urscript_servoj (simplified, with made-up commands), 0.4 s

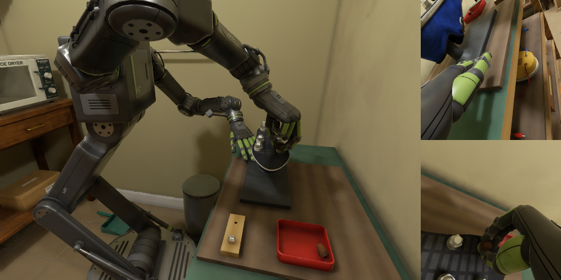R joints 118 43 -125 112 66 -73 102, 511 -233 168, 0 0 -100, 87 -49 0, 8, tips 14 35 124, 24 59 126, 6 57 124, -10 41 57, -22 40 52. L joints 30 30 -44 104 64 -62 -29, 430 38 -4, 5 -15 -99, -31 94 -16, 29, tips 56 -104 74, 26 -141 100, 4 -153 102, -18 -145 97, -40 -123 85. Torso joints 397. Base. Camera 364 -771 400, -5 92 -38, 100 5 -2
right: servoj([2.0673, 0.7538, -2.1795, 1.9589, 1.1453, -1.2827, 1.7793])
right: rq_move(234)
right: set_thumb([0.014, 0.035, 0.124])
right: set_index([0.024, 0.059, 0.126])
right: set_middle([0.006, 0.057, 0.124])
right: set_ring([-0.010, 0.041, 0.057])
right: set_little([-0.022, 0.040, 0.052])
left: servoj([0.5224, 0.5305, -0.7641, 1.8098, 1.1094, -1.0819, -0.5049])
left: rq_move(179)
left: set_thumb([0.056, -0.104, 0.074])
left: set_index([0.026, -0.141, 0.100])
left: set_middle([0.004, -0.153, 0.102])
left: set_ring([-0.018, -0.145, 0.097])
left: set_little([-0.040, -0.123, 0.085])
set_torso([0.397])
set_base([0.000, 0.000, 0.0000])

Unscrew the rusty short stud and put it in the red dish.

right: servoj([2.0561, 0.9935, -2.1615, 1.9432, 1.2709, -0.8157, 0.8349])
right: rq_move(255)
right: set_thumb([0.017, 0.046, 0.121])
right: set_index([0.023, 0.051, 0.123])
right: set_middle([0.006, 0.056, 0.124])
right: set_ring([-0.011, 0.042, 0.056])
right: set_little([-0.022, 0.042, 0.051])
left: servoj([0.5450, 0.5157, -0.7950, 1.7850, 1.0778, -1.1363, -0.4746])
left: rq_move(219)
left: set_thumb([0.056, -0.103, 0.074])
left: set_index([0.027, -0.143, 0.097])
left: set_middle([0.005, -0.128, 0.122])
set_base([0.000, 0.000, 0.0002])
